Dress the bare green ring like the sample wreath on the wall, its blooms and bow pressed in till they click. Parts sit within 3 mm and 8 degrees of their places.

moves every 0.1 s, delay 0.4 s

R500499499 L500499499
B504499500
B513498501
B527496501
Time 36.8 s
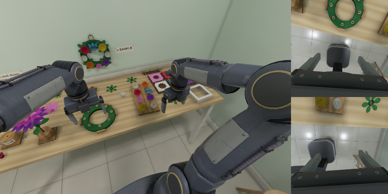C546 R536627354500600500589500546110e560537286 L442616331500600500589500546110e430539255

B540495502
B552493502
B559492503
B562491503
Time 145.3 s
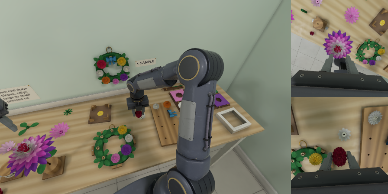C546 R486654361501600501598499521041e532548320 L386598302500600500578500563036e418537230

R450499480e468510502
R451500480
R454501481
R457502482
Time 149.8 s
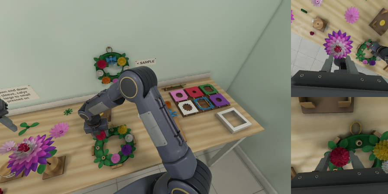C546 R439671338500600500598500521056e496561321 L387598302500600500578500563036e418537230

hold
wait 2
R501497499
R501486499
R504474500500500500497
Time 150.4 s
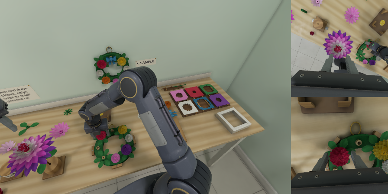C546 R439672338500600500598500521059e496562322 L387598302500600500578500563036e418537230

R514466505
R527465510e532481499
R540476514500500500497e537484502
R548488518e537487503
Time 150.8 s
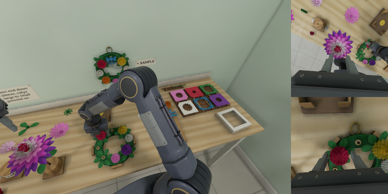C546 R439670338500600500598500521066e497560321 L387598302500600500578500563036e418537230

R552496520500501499497e536490503
R552499520
R553500519500500500497
R553500520500500500500
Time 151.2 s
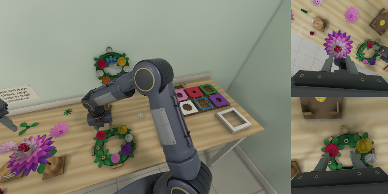C546 R448657342500600500598500521060e509553320 L387598302501600500578500563036e418537230

R553500520500501500497
R551500519
R552499519500500500497
R552499520
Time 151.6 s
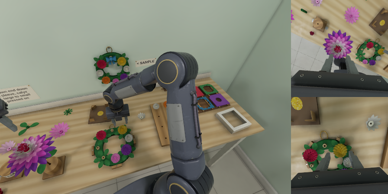C546 R472656351500600500598500521054e528548320 L387598302501600500578500563036e418537230

R551499519500500499497
R551499519500501499500
R552499520500501500497
R553500520
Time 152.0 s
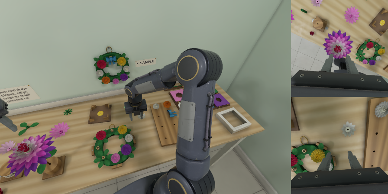C546 R494656360499600500598501520048e540547319 L386598302500600500578500563036e418537230

R551500519500500500497
R551500519
R550502519501501499497
R544505516
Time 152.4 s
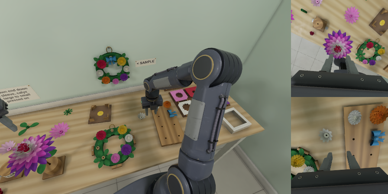C546 R513656367500600500598500519042e547547318 L386598302500600500578500563036e418537230

R532509511500500500497
R518510506500500500500
R508507503500500500497
hold
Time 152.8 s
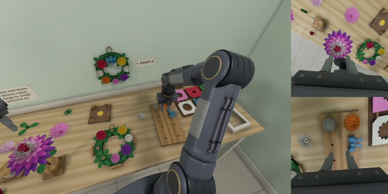C546 R536657376500600500598500519036e555549318 L386598302500600500578500563036e418537230

hold
hold
hold
R499499499
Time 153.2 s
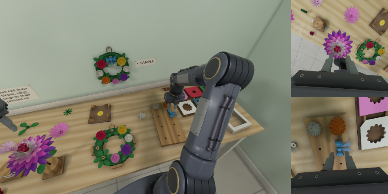C546 R543661379500600499598500519030e556551320 L386598302500600500578500563036e418537230

R498499498
hold
hold
R500500499
R500507499501500500500
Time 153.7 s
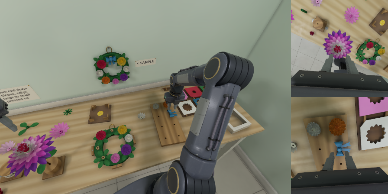C546 R543661379500600499598500519030e556551320 L386598302500600500578500563036e418537230

R501515500
R501522500
R500523500
R500520499
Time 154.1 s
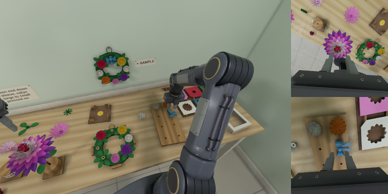C546 R543662378500600500598500519030e556551321 L386598302500600500578500563036e418537230

R501515498
R501508498
R500502499
hold
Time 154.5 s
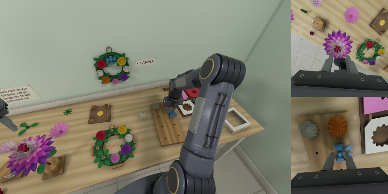C546 R543671379500600500598500519030e555555326 L386598302500600500578500563036e418537230

R500499499500500500483
R500499499
hold
hold
hold
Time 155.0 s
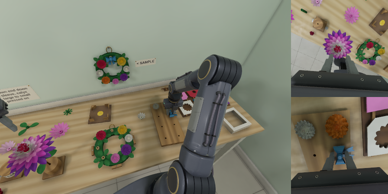C546 R543673379500600500598500519030e555556327 L386598302500600500578500563036e418537230

hold
hold
hold
R500487499
R499474499
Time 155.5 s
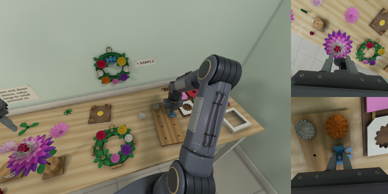C546 R543673379500600500598500519015e555556327 L386598302500600500578500563036e418537230

R495463498
R490460496500502500500
R484467493500507500500e498486483
R478479491500513499500e495490489
R470489489500517500500
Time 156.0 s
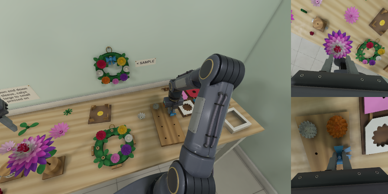C546 R542666378500600500598500519014e555552322 L386598302500600500578500563036e418537230

R465495488500519500500
R462498486500519500500
R462500486500519500500
R461500486500520500500
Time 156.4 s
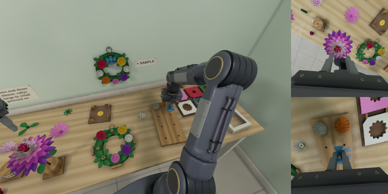C546 R535655376501600501600499506014e553547317 L386598302500600500578500563036e418537230

R461500486500520500500
R459500485500520501500
R461500486500519501500
R461500486500519500500
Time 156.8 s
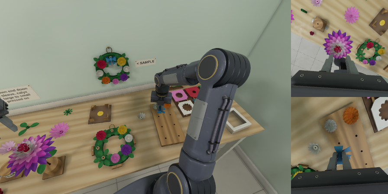C546 R519654371501600501598499479014e546546317 L386598302500600500578500563036e418537230

R461500486500520500500
R461500485500520500500
R460499486500520501500
R461500486500519500500
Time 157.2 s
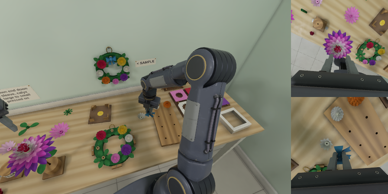C546 R503654365500600500588500452013e537545317 L386598302500600500578500563036e418537230

R461500486500519500500
R461500486500519500500
R461499486500520501500
R460500486500520501500e473505497
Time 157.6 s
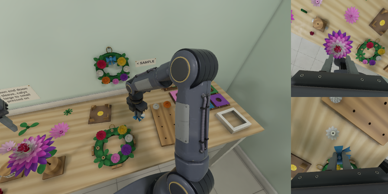C546 R486655360500600500571500430013e527546317 L386598302500600500578500563036e418537230

R463500486500519500500e474506497
R469500489500515500500
R476500491500511500500
R488499495500507501500
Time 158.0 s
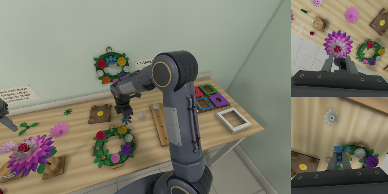C546 R469655354501600500548499412013e515547315 L387598302500600500578500563036e418537230

R497499498
R501499500
hold
hold
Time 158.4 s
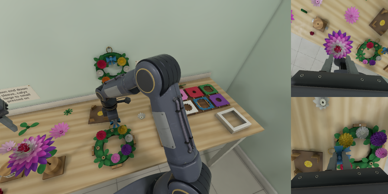C546 R458655350501600499531499405013e508549314 L387598302500600500578500563036e418537230

hold
hold
R502500500
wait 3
R496506497501500500500
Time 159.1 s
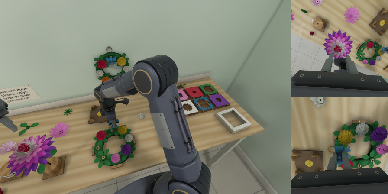C546 R457655350500600499529499404013e508549314 L387598302500600500578500563036e418537230

R490514496
R488520495
R489522495
R493520496
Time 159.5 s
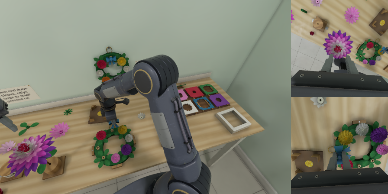C546 R457655350500600500529500404013e508549314 L387598302500600500578500563036e418537230

R498516499
R501513500
R501512500
R501509499
